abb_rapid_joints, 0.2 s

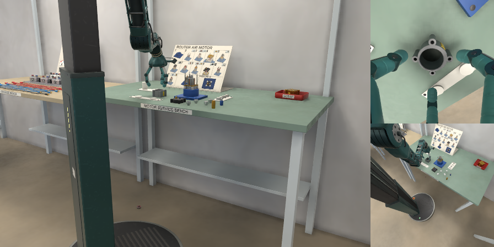R joints -57 22 74 -11 -58 -163, 363 406 922, 0 0 -100, -74 -68 0, 84, tips 0 -51 152, 44 25 153, -43 25 152. Torso joints 826. Base. Camera -343 -1164 1166, 47 84 -26, 87 -49 0
MoveAbsJ [-57.2,22.3,74.1,-11.2,-57.7,-162.6], vmax, fine, tool0;
g_MoveTo 84.1;
Set_thumb [0.0,-50.6,152.2];
Set_index [43.6,25.1,152.6];
Set_middle [-43.4,25.1,152.4];
Set_torso [826.1];
Set_base [0.0,0.0,0.0];

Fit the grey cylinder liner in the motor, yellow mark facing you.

MoveAbsJ [-57.2,22.6,67.5,-12.2,-51.5,-161.0], vmax, fine, tool0;
g_MoveTo 84.7;
Set_thumb [0.0,-50.3,152.2];
Set_index [43.3,25.0,151.8];
Set_middle [-44.0,24.8,152.4];
